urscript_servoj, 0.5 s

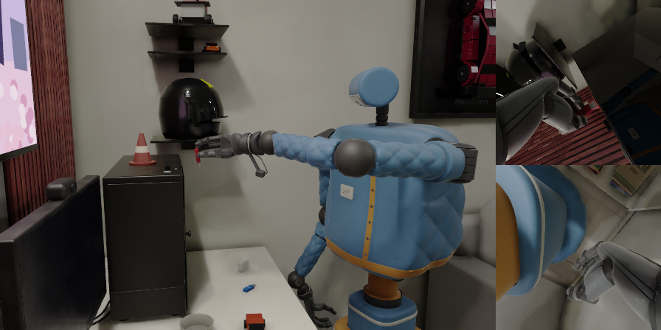R joints -16 13 -3 54 29 -66 11, -12 -275 496, -84 41 -34, 31 -15 -94, 35, tips 17 21 124, 26 72 125, 6 72 124, -15 73 121. L joints 100 -1 -89 87 16 -37 -2, 572 -227 1231, 96 -23 -14, 23 97 -5, 13, tips 17 -33 124, 25 -63 125, 6 -61 125, -13 -55 121. Torso joints 385. Camera 1023 883 1386, -48 -86 -16, -87 48 0
servoj([-0.2781, 0.2219, -0.0510, 0.9462, 0.5109, -1.1604, 0.1852]) # right
rq_move(162) # right
set_thumb([0.017, 0.021, 0.124]) # right
set_index([0.026, 0.072, 0.125]) # right
set_middle([0.006, 0.072, 0.124]) # right
set_ring([-0.015, 0.073, 0.121]) # right
servoj([1.7404, -0.0125, -1.5456, 1.5131, 0.2709, -0.6524, -0.0373]) # left
rq_move(222) # left
set_thumb([0.017, -0.033, 0.124]) # left
set_index([0.025, -0.063, 0.125]) # left
set_middle([0.006, -0.061, 0.125]) # left
set_ring([-0.013, -0.055, 0.121]) # left
set_torso([0.385])

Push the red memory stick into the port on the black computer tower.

set_index([0.026, 0.073, 0.125]) # right
set_middle([0.006, 0.073, 0.125]) # right
servoj([1.7294, -0.0791, -1.5631, 1.1310, 0.1895, -0.2724, -0.1361]) # left
rq_move(255) # left
set_thumb([0.020, -0.052, 0.117]) # left
set_index([0.024, -0.051, 0.121]) # left
set_middle([0.006, -0.053, 0.121]) # left
set_ring([-0.014, -0.056, 0.121]) # left
